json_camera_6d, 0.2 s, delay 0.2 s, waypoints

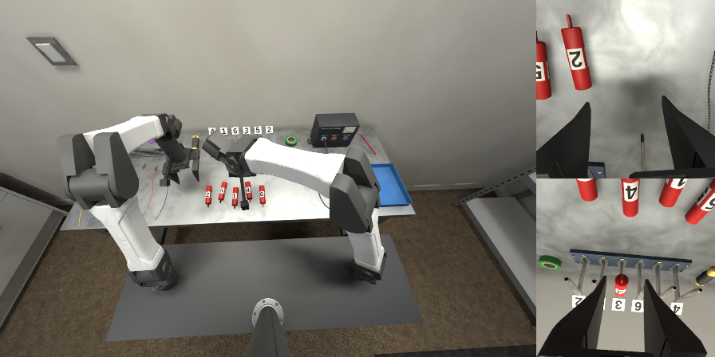R -85 -23 652, -3 -15 99, -100 4 -3, 40. L -317 8 710, 5 54 84, -99 14 -3, 75. Camera 691, 0 -52 -85
{"right": {"position": [-0.085, -0.023, 0.652], "rotation": [0.034, 0.988, 0.151, -0.999, 0.039, -0.029], "gripper": 0.040}, "left": {"position": [-0.317, 0.008, 0.710], "rotation": [0.132, 0.829, -0.543, -0.990, 0.137, -0.031], "gripper": 0.075}}

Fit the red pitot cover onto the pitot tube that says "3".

{"right": {"position": [-0.084, -0.020, 0.650], "rotation": [0.037, 0.988, 0.147, -0.999, 0.041, -0.027], "gripper": 0.040}, "left": {"position": [-0.317, 0.008, 0.710], "rotation": [0.132, 0.829, -0.543, -0.990, 0.137, -0.031], "gripper": 0.075}}
